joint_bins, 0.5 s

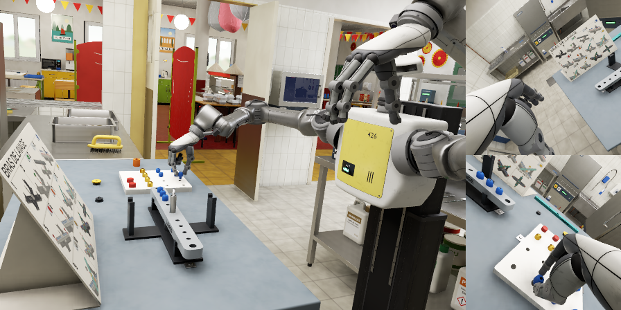R joints 43 84 -47 123 58 -60 52, 612 -386 52, 0 0 -100, 100 9 0, 7, tips 16 32 134, 17 64 136, 7 47 80, -11 43 71. L joints 65 88 -14 111 91 -103 40, 539 437 386, 0 0 -100, -100 0 0, 104, tips 9 10 133, 25 -112 135, 7 -113 135, -11 -113 131. Torso joints 648. Base. Camera 964 911 440, -39 -89 -23, -92 38 9

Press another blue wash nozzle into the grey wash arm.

164 98 125 127 131 86 142 0 129 143 124 130 116 122 128 128 123 128 128 123 127 128 128 128 128 129 128 255 128 128 128 128 128 128 128 128 128 128 128 128 129 128 128 128
